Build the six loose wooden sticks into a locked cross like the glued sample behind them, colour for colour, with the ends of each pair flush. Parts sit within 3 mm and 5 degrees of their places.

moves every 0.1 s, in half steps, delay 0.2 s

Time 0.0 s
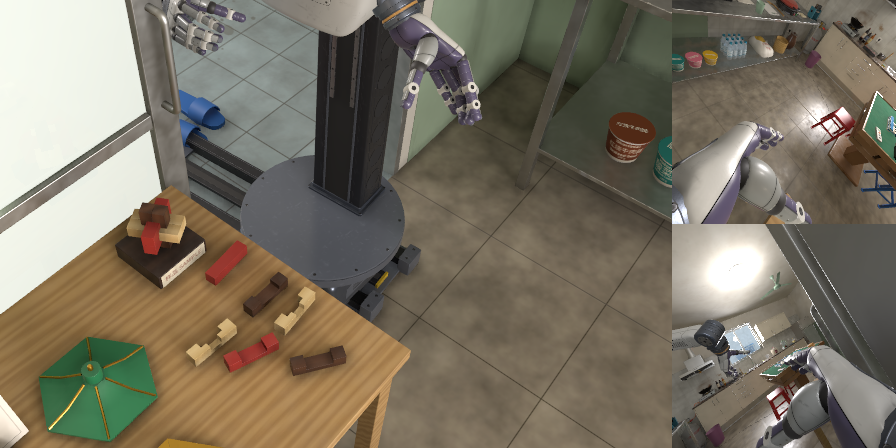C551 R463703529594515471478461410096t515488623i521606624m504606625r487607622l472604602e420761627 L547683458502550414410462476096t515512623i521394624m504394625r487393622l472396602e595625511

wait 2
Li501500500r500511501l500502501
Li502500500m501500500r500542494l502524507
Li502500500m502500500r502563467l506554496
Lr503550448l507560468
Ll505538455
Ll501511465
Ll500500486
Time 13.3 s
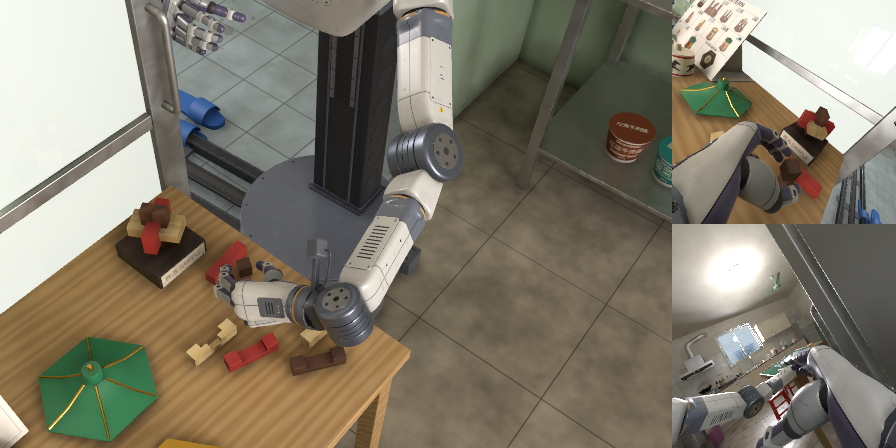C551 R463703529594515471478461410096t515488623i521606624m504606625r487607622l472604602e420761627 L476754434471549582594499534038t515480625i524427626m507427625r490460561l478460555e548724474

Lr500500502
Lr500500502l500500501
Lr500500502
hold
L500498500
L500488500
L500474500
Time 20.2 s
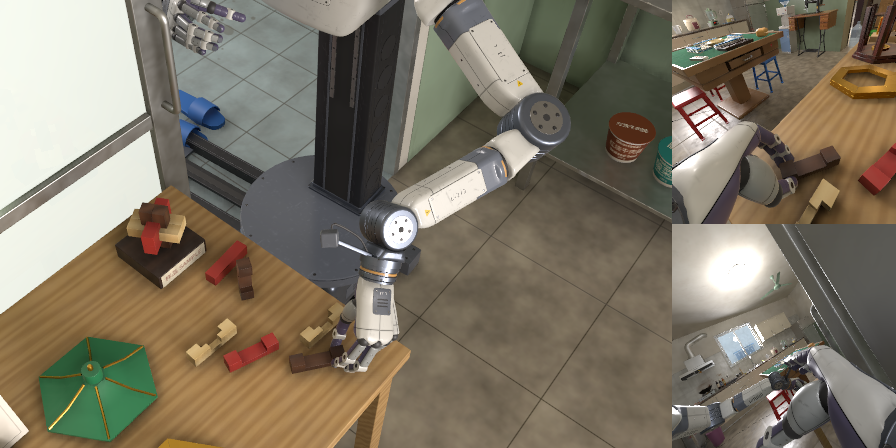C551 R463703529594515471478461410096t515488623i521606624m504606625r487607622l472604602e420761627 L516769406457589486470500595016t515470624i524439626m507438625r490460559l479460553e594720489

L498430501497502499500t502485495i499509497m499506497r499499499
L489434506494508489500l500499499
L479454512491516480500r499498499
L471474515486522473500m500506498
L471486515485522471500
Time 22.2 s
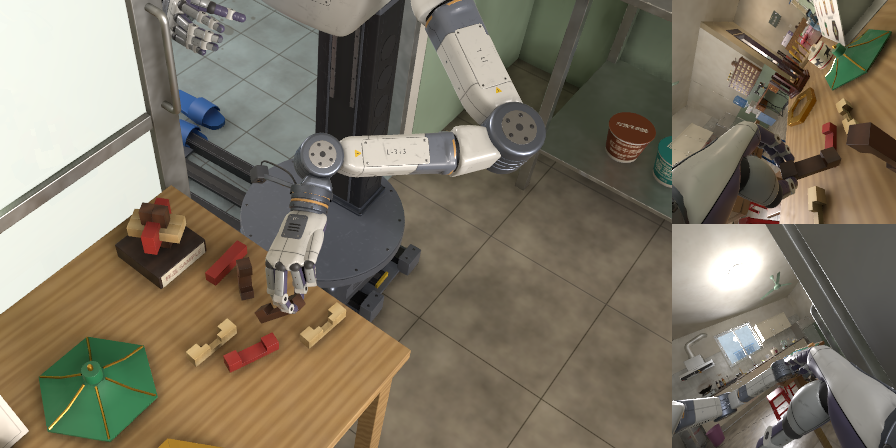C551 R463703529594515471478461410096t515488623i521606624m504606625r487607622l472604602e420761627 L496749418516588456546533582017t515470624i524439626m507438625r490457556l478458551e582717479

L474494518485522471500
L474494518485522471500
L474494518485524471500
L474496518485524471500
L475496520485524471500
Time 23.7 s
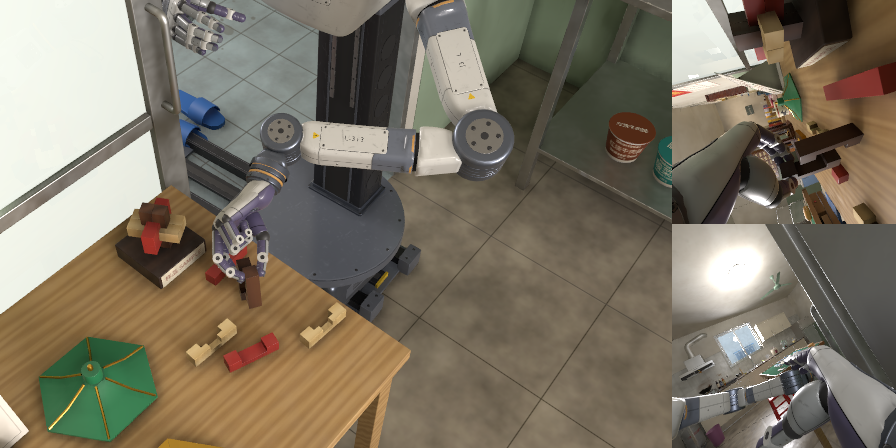C551 R463703529594515471478461410096t515488623i521606624m504606625r487607622l472604602e420761627 L478748428530546416594501534017t515470624i524439626m507438625r490457556l478458551e569717474

L500502500500500500500
hold
hold
L497502503499500503500
L494506508498500505500
L493508511498500505500
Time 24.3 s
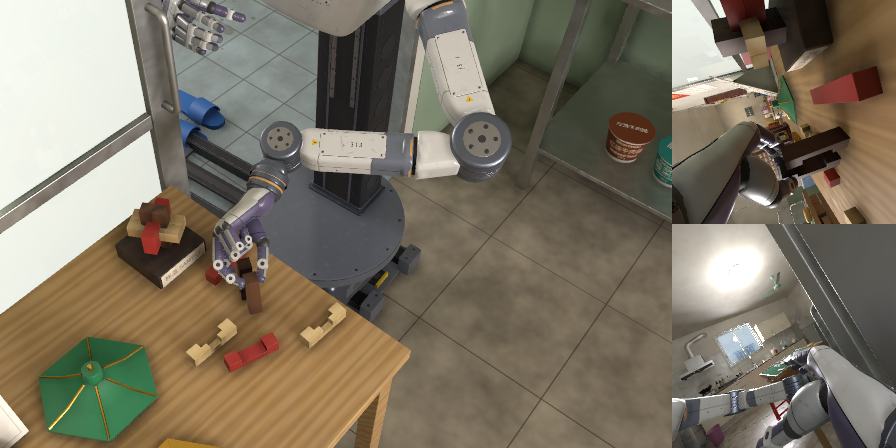C551 R463703529594515471478461410096t515488623i521606624m504606625r487607622l472604602e420761627 L478751428530545416594500533017t515470624i524439626m507438625r490457556l478458551e569719475

L494508508498500505500
L498508505
L499508503
hold
L500502500
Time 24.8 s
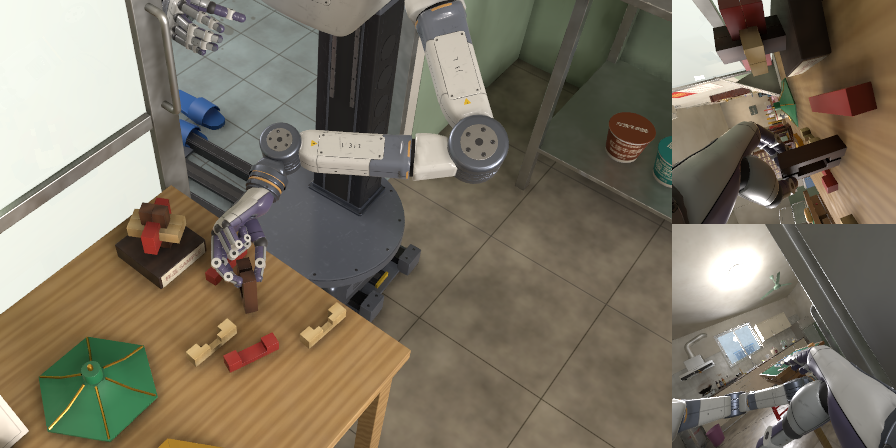C551 R463703529594515471478461410096t515488623i521606624m504606625r487607622l472604602e420761627 L477753430528545415594504533017t515470624i524439626m507438625r490457556l478458551e569721476

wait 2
Lt502492498i499505499m499503499
Lt499500500i500501500m500501500
Lt500502500i500498500m500498500
Lt500504500i500496500m501496500
Lt500509500i500488500m500490500r500501502l500501501
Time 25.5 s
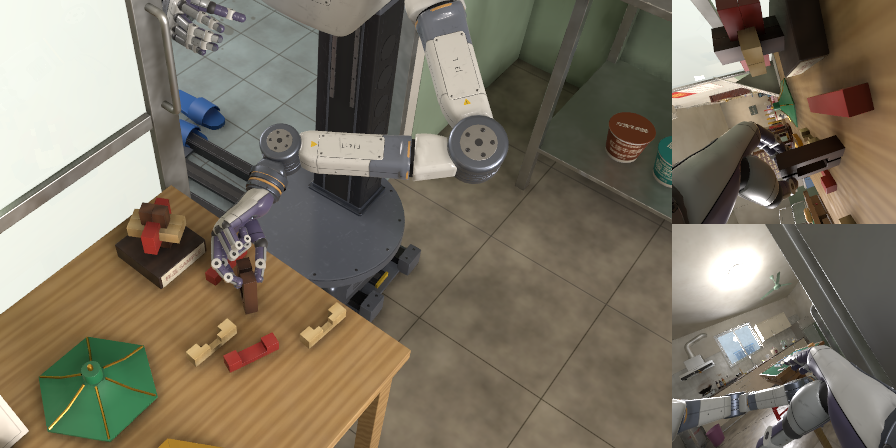C551 R463703529594515471478461410096t515488623i521606624m504606625r487607622l472604602e420761627 L477753430528545415594504533019t515472625i524439626m507438625r490457556l478458551e569721476

Lt500507500i500489499r501503503l501503503
Lt500504500i500494499r500502506l500501504
Lt501500500r500501504l500501503
Ll501501505
Lr500500502
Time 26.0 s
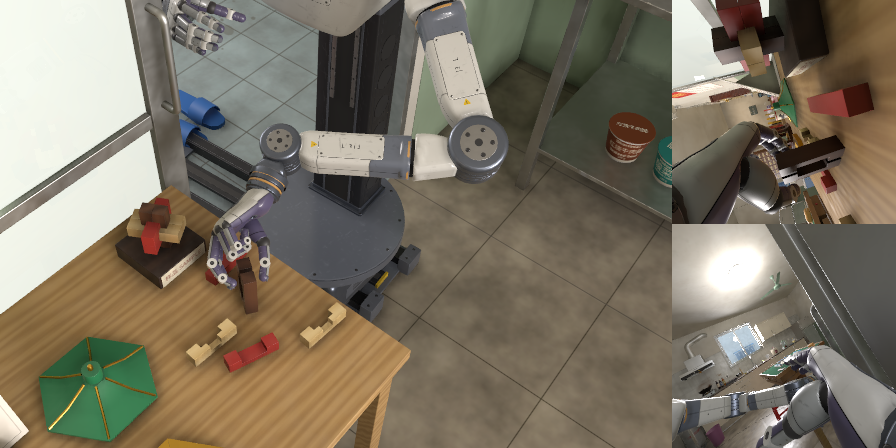C551 R463703529594515471478461410096t515488623i521606624m504606625r487607622l472604602e420761627 L477753430528545415594504533038t514480624i524427625m507428625r490460560l478460554e569721476

Lr500500502l501500504
Lr500500502l500500502
Lr500500502
Lr500500502
Lr500500502
L500498500
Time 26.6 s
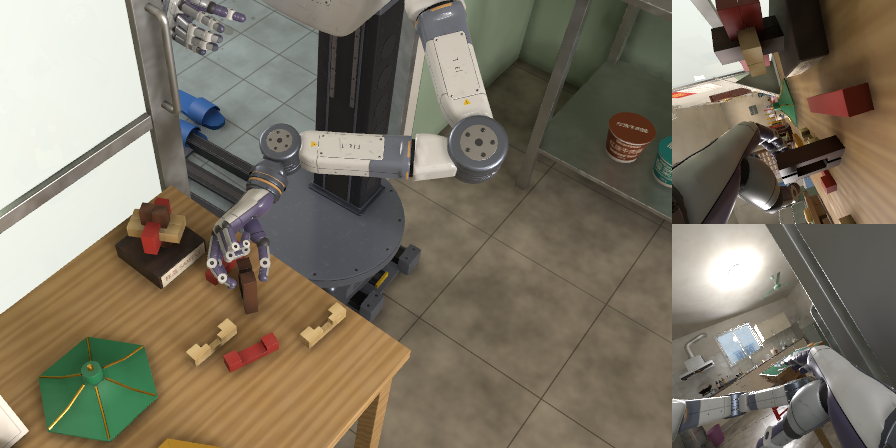C551 R463703529594515471478461410096t515488623i521606624m504606625r487607622l472604602e420761627 L477753430528545415594504533037t515479625i524427625m507427625r490460565l478461560e569721476

L500488500
L500474500
L500452500
L499438498501500502500e502472487
L502438495505492509500
L503452490509484518500
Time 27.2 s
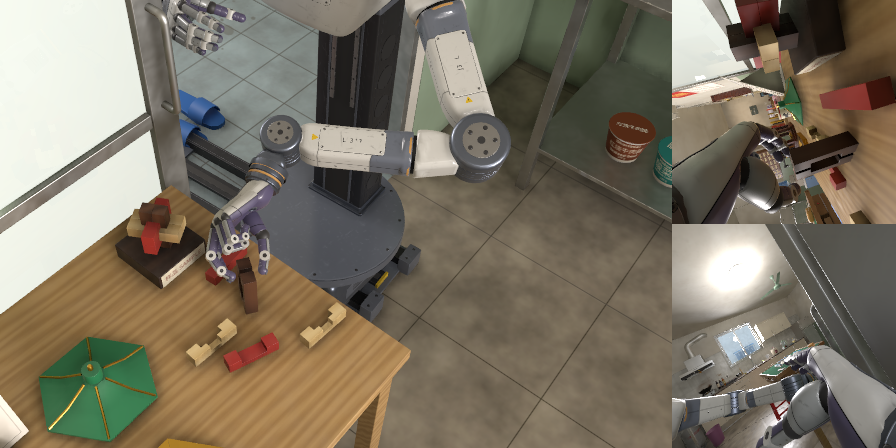C551 R463703529594515471478461410096t515488623i521606624m504606625r487607622l472604602e420761627 L477747430528545415594504533037t515479625i524427625m507427625r490460566l479461560e569720475

L504474488511478526500
L505492485510476528500
L507502485510474528500
L507502485511474530500
L505504485513474529500
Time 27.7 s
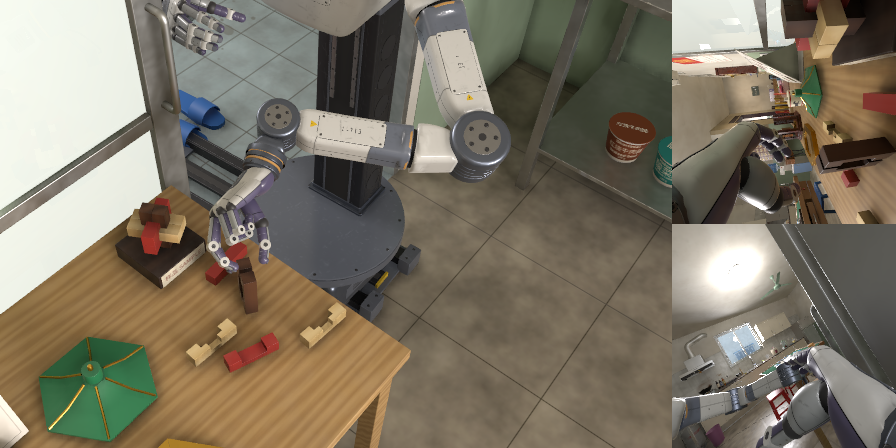C551 R463703529594515471478461410096t515488623i521606624m504606625r487607622l472604602e420761626 L478739428531556423586518548037t515479625i524427625m507427625r490460566l479461560e568718474

L505504485512476528500
L505504485510476528500
L509504484511474530500e492508503
L507502485511474530500
L507502485512476528500
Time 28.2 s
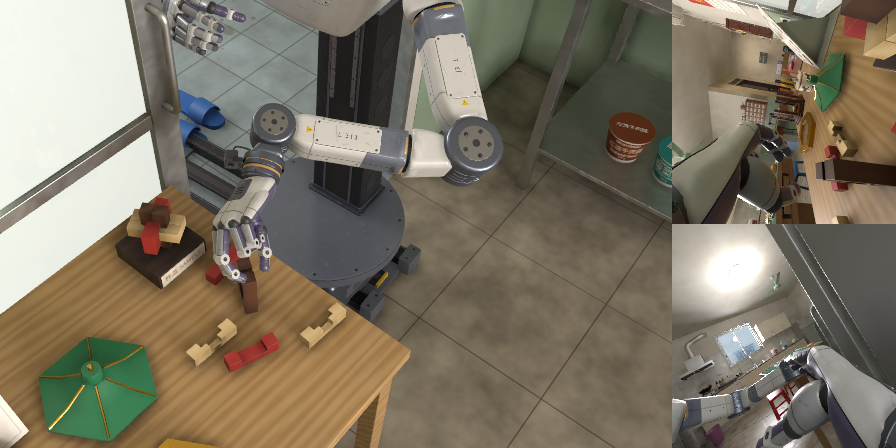C551 R463703529594515471478461410096t515488623i521606624m504606625r487607622l472604602e420761626 L480740425530571436567532567037t515479625i524427625m507427625r490460566l479461560e565722475

L507504485512476528500
L508504487513476529500
L510504486511474530500
L509502484511474530500
L507504485510474528500
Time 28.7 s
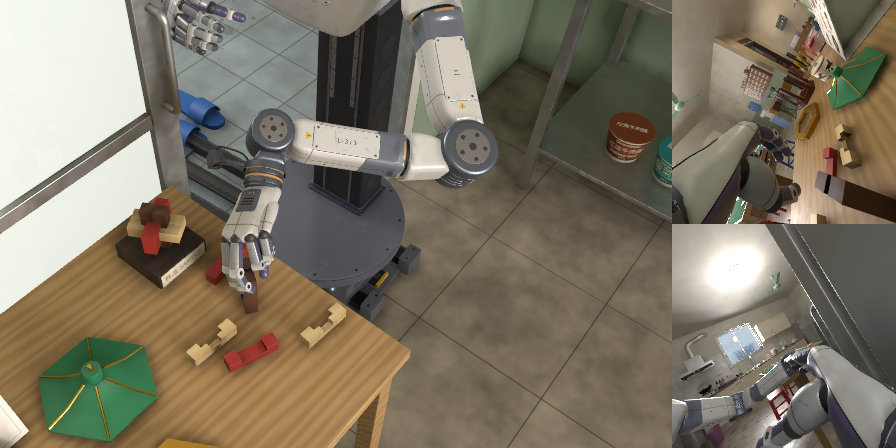C551 R463703529594515471478461410096t515488623i521606624m504606625r487607622l472604602e420761626 L482742422522584450541539583037t515479625i524427625m507427625r490460566l479461560e563725476

L509504484512474528500
L510504486513476529500
L510504486511476530500
L510504486511474530500
L510506486512474528500e495508504
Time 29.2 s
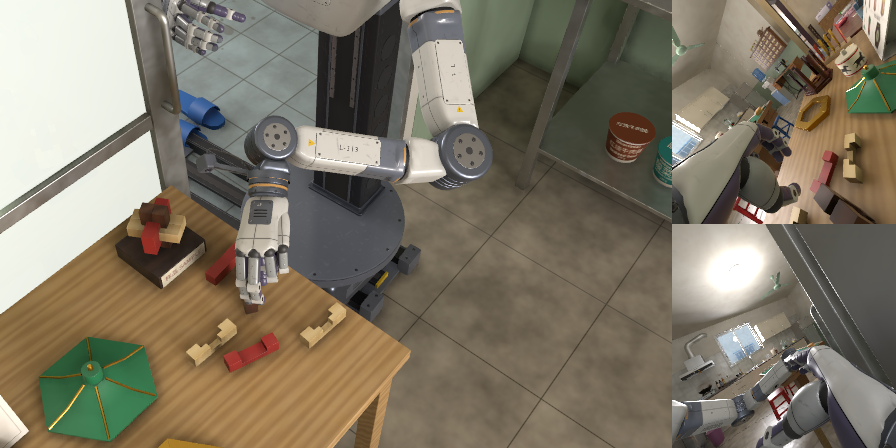C551 R463703529594515471478461410096t515488623i521606624m504606625r487607622l472604602e420761626 L484743418509592462512537592037t515479625i524427625m507427625r490460566l479461560e562728478

L509506484512476528500
L509504484511476530500
L510504486511474530500
L510506486512474528500
L510506486512476528500
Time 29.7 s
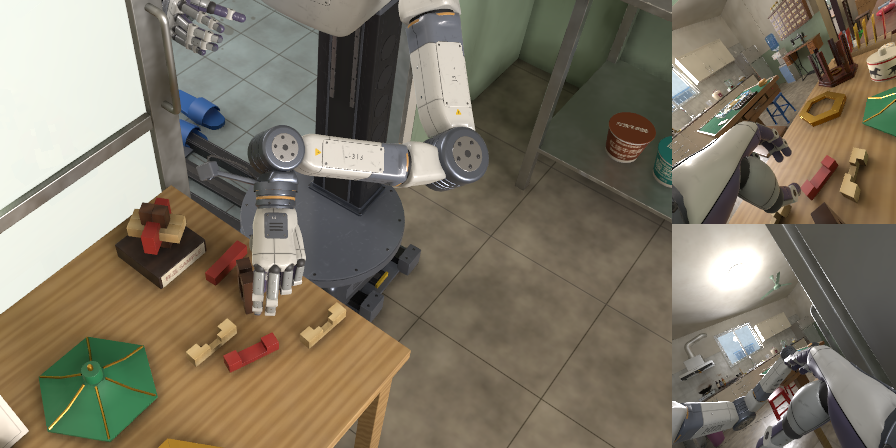C551 R463703529594515471478461410096t515488623i521606624m504606625r487607622l472604602e420761626 L486744415492595471483527595037t515479625i524427625m507427625r490460566l479461560e560731479

L510506486513476529500
L510510488511474530500
L510518488510474528500
L509542488509478524500
L507568491509482520500e506524523
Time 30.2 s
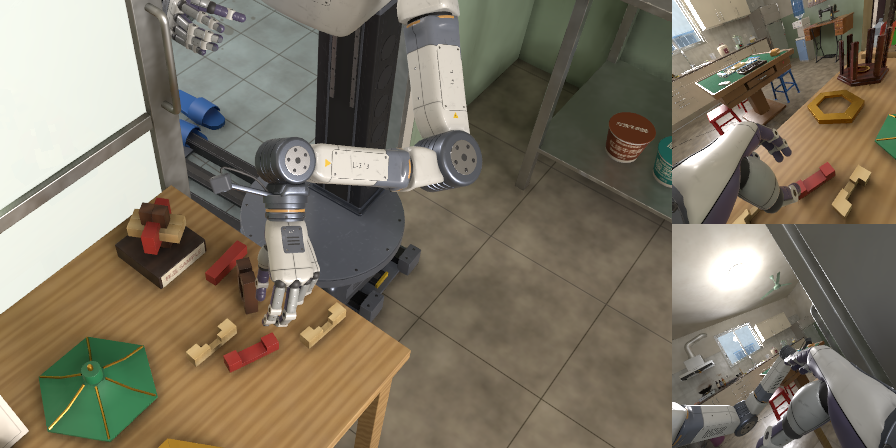C551 R463703529594515471478461410096t515488623i521606624m504606625r487607622l472604602e420761626 L488747412472593477455509589037t515479625i524427625m507427625r490460566l479461560e558736482

L504574494507490512500e510522522
L503562497502496506500e509518518
L500536500
hold
hold
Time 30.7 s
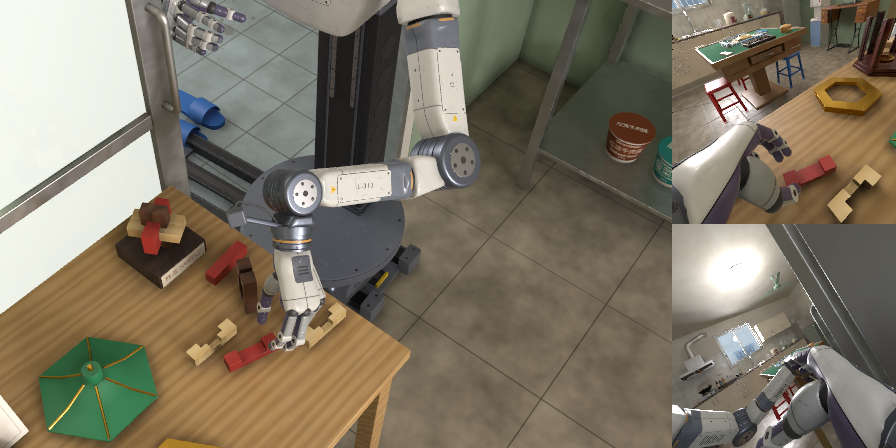C551 R463703529594515471478461410096t515488623i521606624m504606625r487607622l472604602e420761627 L488761410464591478448500585037t515479625i524427625m507427625r490460566l479461560e559740486

hold
L501510502
L501520502
L500526500
L500524500
L500524500
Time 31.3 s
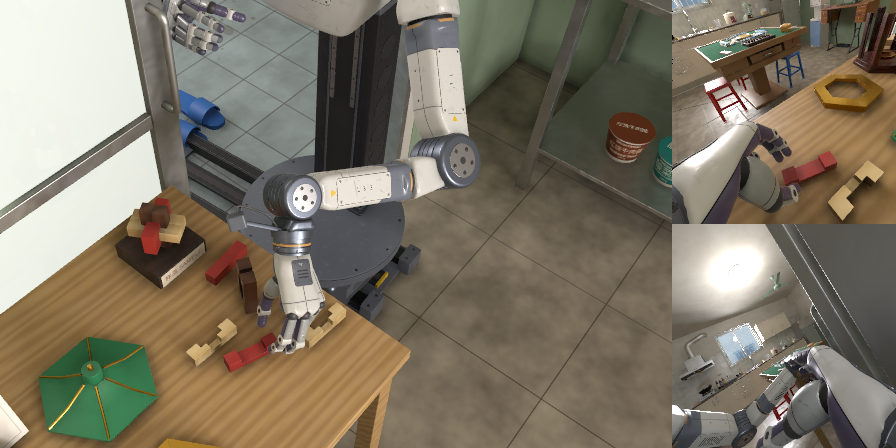C551 R463703529594515471478461410096t515488623i521606624m504606625r487607622l472604602e420761627 L488763411464591478448500585037t515479625i524427625m507427625r490460566l479461560e560741488

L501522502
L501516502
hold
L500502500
hold
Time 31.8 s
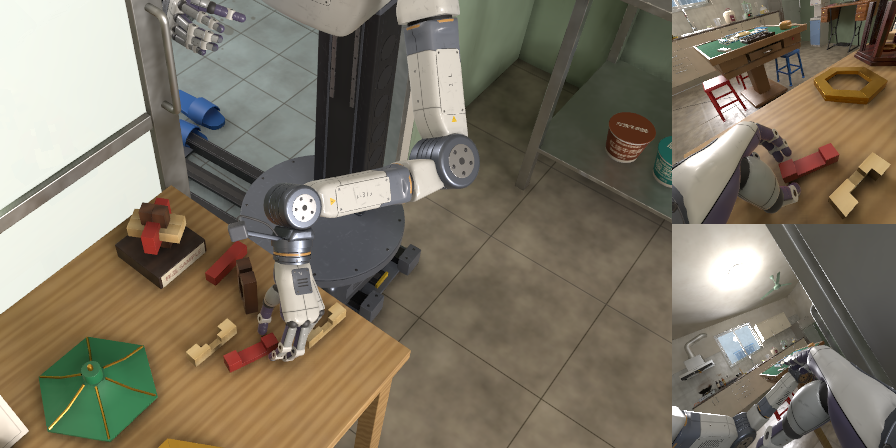C551 R463703529594515471478461410096t515488623i521606624m504606625r487607622l472604602e420761627 L488769411464591478448500585037t515479625i524427625m507427625r490460566l479461560e560743489

Lm499500500
Lt500495500i499504500m499505500
hold
Lt500495500i500504500
Lt500495500i500504500m500504500
Lt500496500i500504500m500504500
Lt499496500i500504500m500504500
